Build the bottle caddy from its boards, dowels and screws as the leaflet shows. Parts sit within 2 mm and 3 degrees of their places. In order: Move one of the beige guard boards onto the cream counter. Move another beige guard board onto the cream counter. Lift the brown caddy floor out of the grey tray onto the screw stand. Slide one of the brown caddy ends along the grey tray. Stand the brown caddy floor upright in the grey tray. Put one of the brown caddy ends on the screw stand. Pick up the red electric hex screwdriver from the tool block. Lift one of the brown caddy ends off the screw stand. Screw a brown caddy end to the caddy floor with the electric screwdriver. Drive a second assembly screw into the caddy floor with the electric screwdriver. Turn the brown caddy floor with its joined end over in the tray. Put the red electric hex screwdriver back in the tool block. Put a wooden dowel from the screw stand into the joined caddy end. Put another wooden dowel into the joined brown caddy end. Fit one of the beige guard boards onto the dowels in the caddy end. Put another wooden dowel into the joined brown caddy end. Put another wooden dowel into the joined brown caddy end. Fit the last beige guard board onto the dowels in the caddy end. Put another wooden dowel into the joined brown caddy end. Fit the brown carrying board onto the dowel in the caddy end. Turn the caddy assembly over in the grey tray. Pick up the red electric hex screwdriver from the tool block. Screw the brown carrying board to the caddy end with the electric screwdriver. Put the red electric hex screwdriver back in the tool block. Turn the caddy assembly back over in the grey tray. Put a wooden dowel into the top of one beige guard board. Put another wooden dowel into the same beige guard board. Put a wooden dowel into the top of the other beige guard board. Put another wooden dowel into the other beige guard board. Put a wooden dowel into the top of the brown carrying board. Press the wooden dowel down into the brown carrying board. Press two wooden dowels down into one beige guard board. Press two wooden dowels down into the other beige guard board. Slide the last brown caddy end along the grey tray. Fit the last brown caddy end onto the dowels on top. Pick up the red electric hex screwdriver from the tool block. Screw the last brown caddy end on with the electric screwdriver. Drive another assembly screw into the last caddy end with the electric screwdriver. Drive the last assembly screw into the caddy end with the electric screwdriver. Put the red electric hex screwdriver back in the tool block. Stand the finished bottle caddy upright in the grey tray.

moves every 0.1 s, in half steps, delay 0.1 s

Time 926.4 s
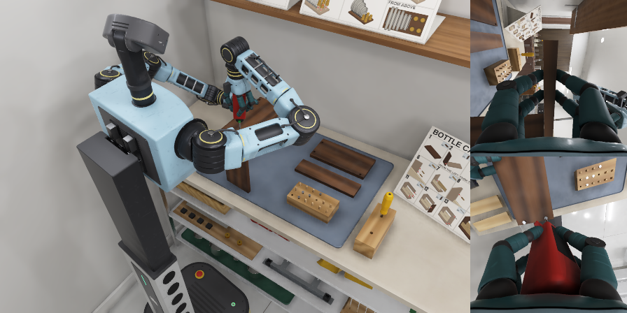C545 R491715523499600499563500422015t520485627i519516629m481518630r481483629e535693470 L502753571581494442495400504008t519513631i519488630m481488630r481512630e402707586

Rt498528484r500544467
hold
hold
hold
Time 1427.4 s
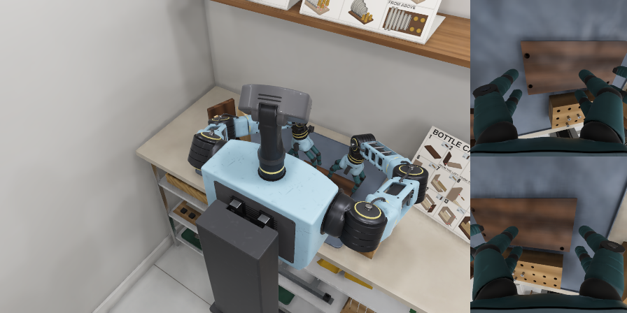C545 R587804514484598513578521440090t519447631i519553631m481553631r481447631e607722436 L552803541517598487578479441090t519553631i519447631m481447631r481553631e473735519

hold
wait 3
Le504476512
Le506458520
Le510442526
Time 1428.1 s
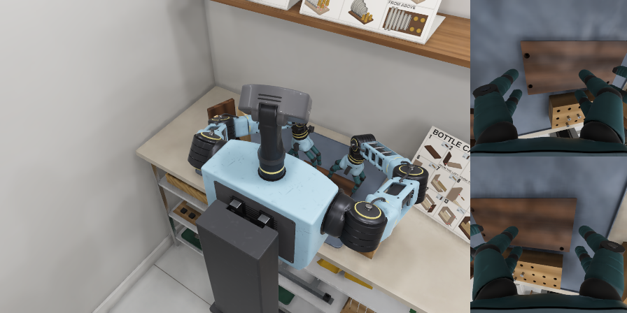C545 R587804514484598513578521440090t519447631i519553631m481553631r481447631e607723436 L552804540517598487578479441090t519553631i519447631m481447631r481553631e473735519

Le514440524
Le518440520
Le520440516
Le522442512
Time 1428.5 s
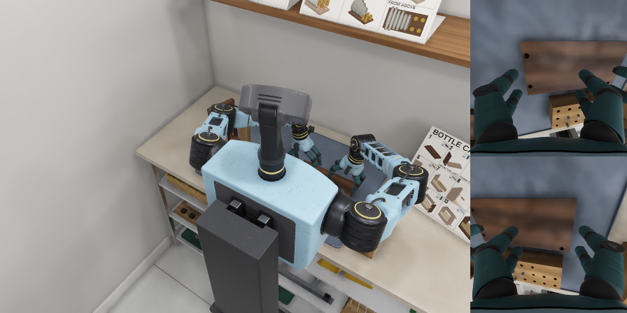C545 R587804514484598513578521440090t519447631i519553631m481553631r481447631e607723436 L552804541517598487578479441090t519553631i519447631m481447631r481553631e474725523

hold
Le516474504
hold
hold
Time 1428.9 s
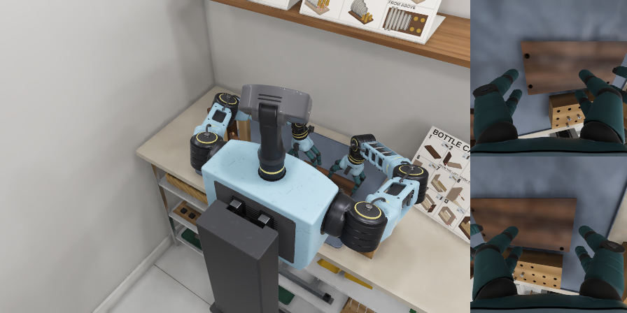C545 R587804514484598513578521440090t519447631i519553631m481553631r481447631e607723436 L552803541517598487578479441090t519553631i519447631m481447631r481553631e477717525

hold
hold
R498518496 L500520496
R498538496 L502540496
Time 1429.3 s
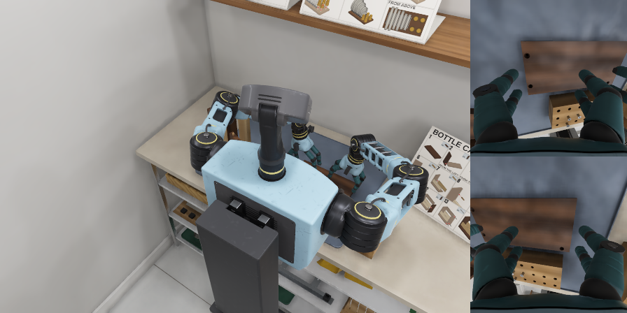C545 R587804514484598513578521440090t519447631i519553631m481553631r481447631e608723436 L552803541517598487578479441090t519553631i519447631m481447631r481553631e477716525

R498552496 L502554496
R500552496 L500554498
R500544496500500500500 L500546496502502500500
R498534496 L498534496
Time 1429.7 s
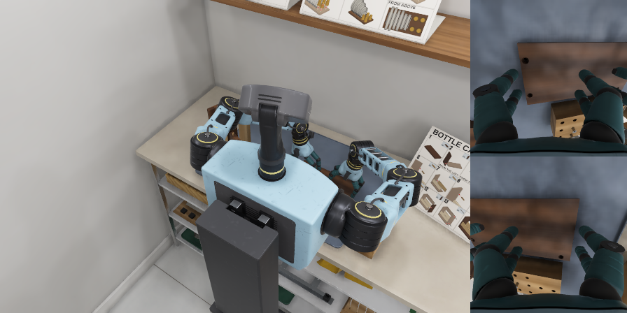C545 R587812514484598512578521440090t519447631i519553631m481553631r481447631e604727437 L553812541517598487578479441090t519553631i519447631m481447631r481553631e480720524

R496518498 L502518494
R494508500 L504508494
R492502502 L506502492
R492500502 L506498492
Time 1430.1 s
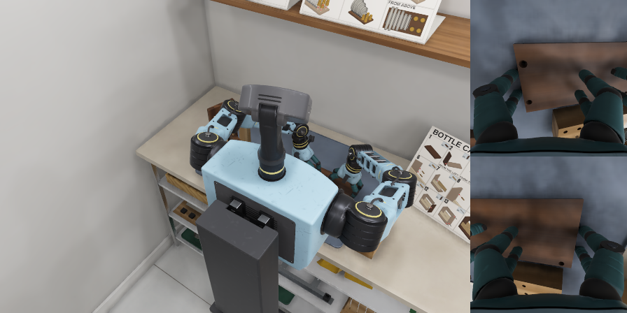C545 R586816514483598512578521440090t519447631i519553631m481553631r481447631e602729438 L553816540516598487577479440090t519553631i519447631m481447631r481553631e482723522

R492498502 L508498492
R492498502 L508498492
R494498502 Lm500501500
Li500503500
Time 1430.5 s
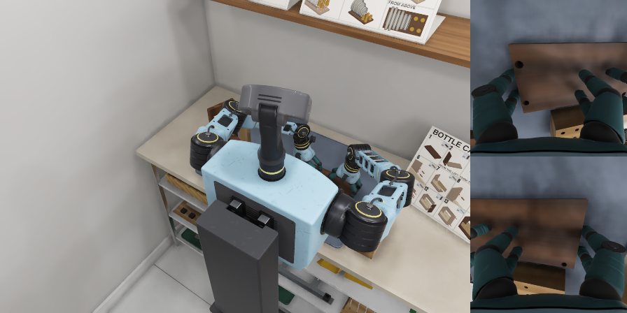C545 R585816515484598512578520440092t519447631i519555631m481555631r481447631e601729439 L554816539516598487577480440092t519553631i519444631m481444631r481553631e483723522

Ri500497501m500497501 Lm500504501
Ri500496501m500496501 Li500505501
Ri500495501m500495501 Li500506501m500505501
Ri500494501m500494501 Lm500506501
R496498498m500493501 L502498494i500507501
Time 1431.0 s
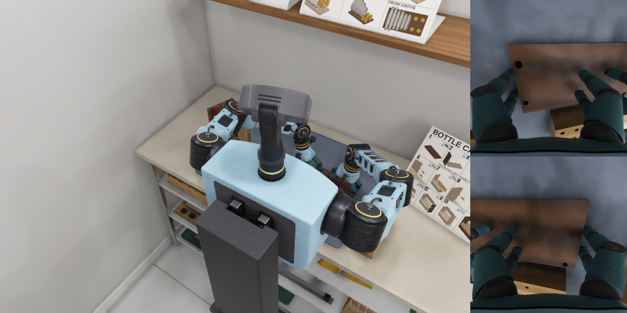C545 R585816515484598512578520440093t519447631i519556631m481556630r481447631e600729439 L554816539516598488577480440093t519553631i519444630m481444631r481553631e483723522

R494498500i500493501 L504498494m500507501
Ri500493501m500493501 L506498492i500508502
R492498502i500492502m500492502 Lm500508501
R494492502m500491502 L506492492i500509502
R494484502i500491502m500490502 L506484492i500510502m500510501
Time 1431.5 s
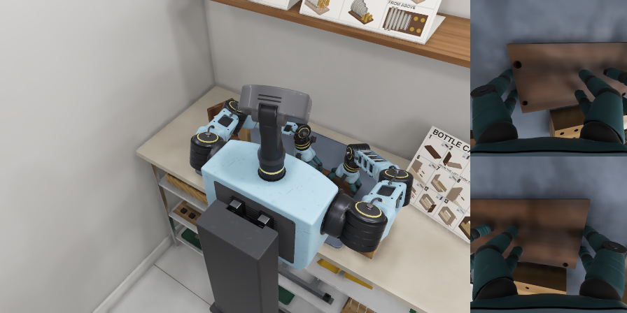C545 R585816516484598512578520440094t519447631i519557630m481557630r481447631e600729439 L554816539516598488577480440093t519553631i519443630m481444630r481553631e484723522

R494474500i500489502m500489502 L506474494i500511502
R492462500m500488502 L506462492i500512502m500511501
R492452500i500488502m500487502 L504452490i500513502m500512502
R492442500i500487501m500486502 L504442490
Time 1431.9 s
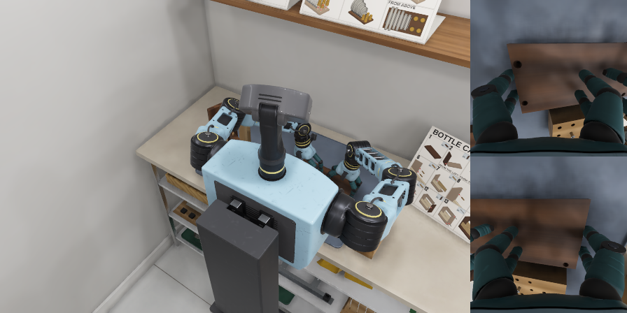C545 R585812516484598512578520440094t519447631i519557631m481557630r481447631e602728439 L555812539516598488577480440093t519553631i519443631m481443630r481553631e483721523

R492440500i500486501 L504440490i500514502m500513502
R492442502i500486501m500485502 L506442492i500515501m500514502
R492450502i500485502m500484502 L506452492
R490458502 L506460492i500516501m500515502
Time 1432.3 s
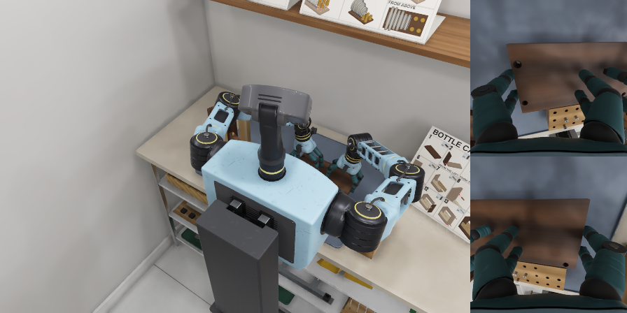C545 R585803516485598512578520440093t519447631i519556630m481556631r481447631e606723438 L555803539516598488578480440093t519553631i519444631m481444630r481553631e479716525

R490470502i500484502m500483502 L506470490
R492480502 Li500517502m500516502
Ri500483502m500482502 Li500517502m500517502
Ri500482502m500481502 Li500518502
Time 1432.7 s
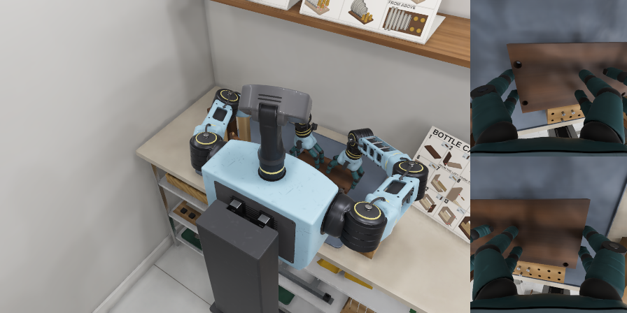C545 R585799516485598512578519440093t519447631i519556630m481556631r481447631e607720437 L555799539516598488578480440093t519553631i519444630m481444630r481553631e478714525

Lm500517502
Ri500482502m500481501 Li500519502m500518502
R490492502m500480501 L506494490
R490476502i500481501 L506476490i500520502m500519502
R490454504m500480501 L508456492
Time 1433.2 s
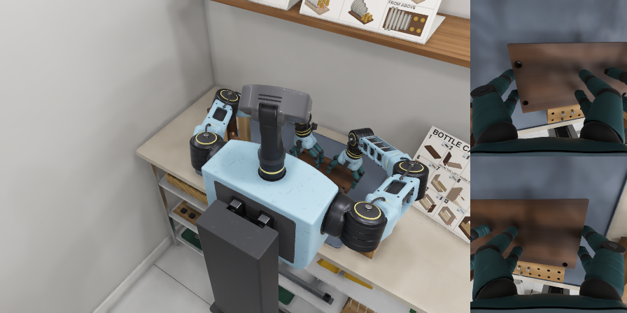C545 R585799516485598512578519440091t519447631i519554631m481555631r481447631e607720437 L554799539516598488578480440092t519553631i519445630m481445631r481553631e478714526

R496436510 L514436498i500520502m500519501
R502426520i500482501 L522428508
R514432536 L532432524i500521502m500520501
R524440550m500480501 L542442536
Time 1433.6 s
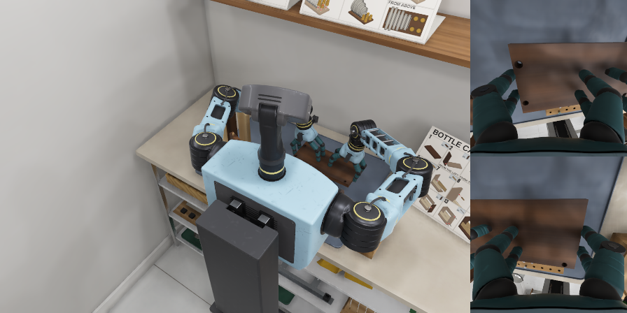C545 R587789517485598512578519440091t519447631i519554631m481554631r481447631e609716437 L556789541516598488578480440091t519553631i519446631m481446631r481553631e477710526

R528454558i500482501 L548454544
R528462556 L548464542
R522472548 L542470534i500521502
R516476540i500481502 L536474526
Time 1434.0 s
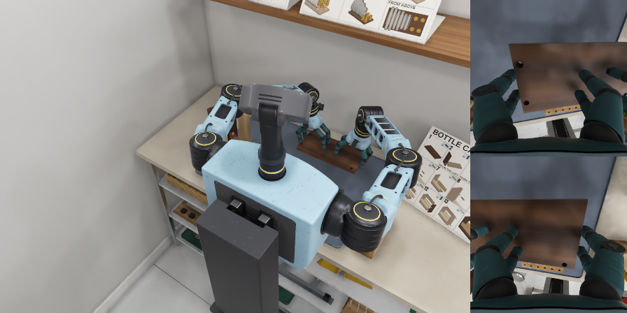C545 R593782526484598511578519440090t519447631i519553631m481554631r481447631e603714443 L562782550515598488578480440090t519553631i519446631m481446631r481553631e485709525

R508480530 L530480516m500519502
R502484522 L526484510i500521501
R496488512m500480502
Rm500479502 L514492494
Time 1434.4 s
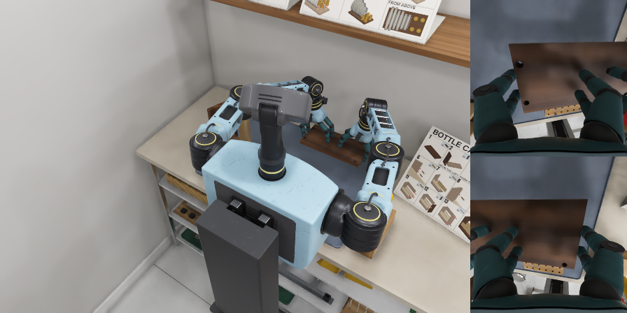C545 R597779531484598511578519440090t519447631i519553631m481554631r481447631e592713449 L566779555515598488578480440090t519553631i519446631m481447631r481553631e492709522

Lm500519501
Ri500481501
R486496498
hold
hold
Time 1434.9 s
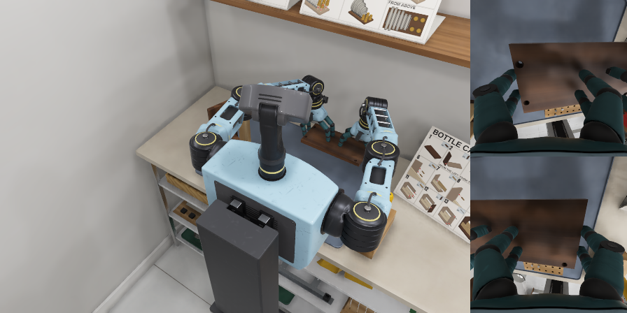C545 R598779532485598511578519440090t519447631i519554631m481554631r481447631e590713451 L566779556515598488578481440090t519553631i519446631m481447631r481553631e493709522

Rm500478501
Lm500520501
Li500522500 B500501500
B499503500
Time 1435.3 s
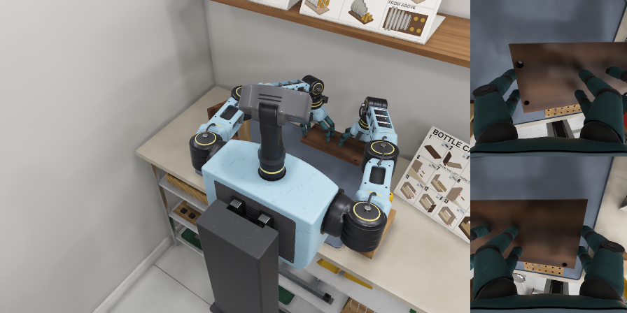C545 R597779532485598511578519440090t519447631i519554631m481554631r481447631e589713451 L566779556515598488578481440090t519553631i519446631m481447631r481553631e493709522

Ri500480501 B499505500
Rm500477501 B499506500
B498507499
B498508499
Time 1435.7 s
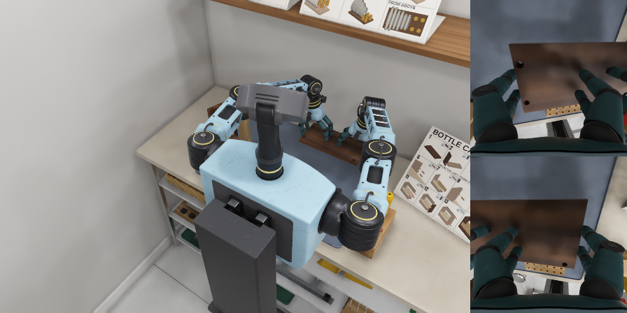C545 R596779533485598512578519440090t519447631i519553631m481554631r481447631e588713452 L564779557515598488578481440090t519553631i519447631m481447631r481553631e492709523

B498509500
B498509500
B497510499
Rm500476501 B497510499
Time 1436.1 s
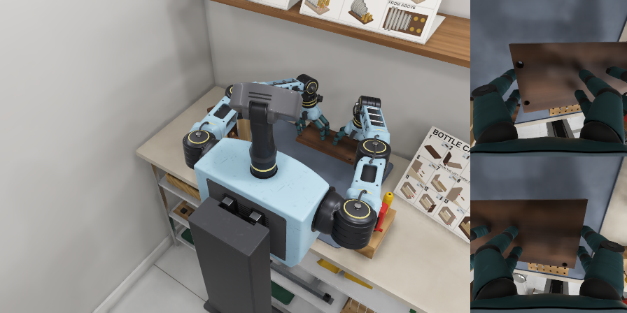C545 R592779534485598512577519440090t519447631i519553631m481554631r481447631e584713453 L561779558515598488578481440090t519553631i519447631m481447631r481553631e489709524

Li500522501 B498510500
B498510500
B498510499
Ri500480500 B498509499
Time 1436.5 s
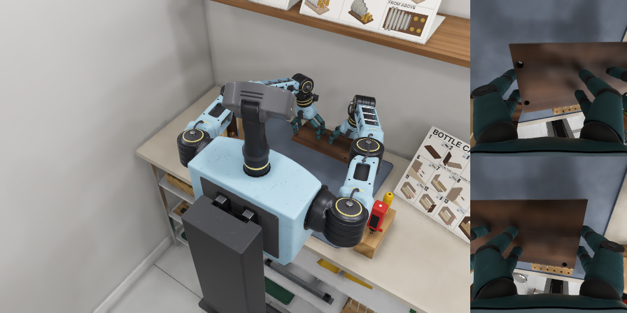C545 R588779536485598512577519440090t519447631i519553631m481554631r481447631e580713455 L557779560515598488578481440090t519553631i519447631m481447631r481553631e485709526

Rm500476500 B498508500
B498506500
B499505500
L510496484 B499504500
